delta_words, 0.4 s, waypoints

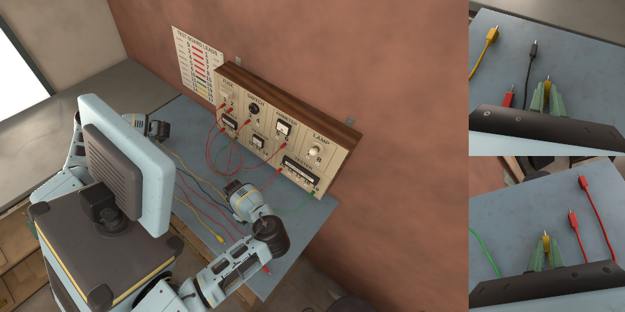R 99 1083 415, 48 76 -44, -68 1 -73, 12. L -438 1081 919, -47 76 44, 68 0 73, 12. Base. Camera 1099, 0 81 59, 100 0 0

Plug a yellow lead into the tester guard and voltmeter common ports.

R left 32 up 33 near 23 tipaway 1 ccw 6 close 12 L right 36 up 98 near 29 cw 10 tipright 4 close 12 B500500500
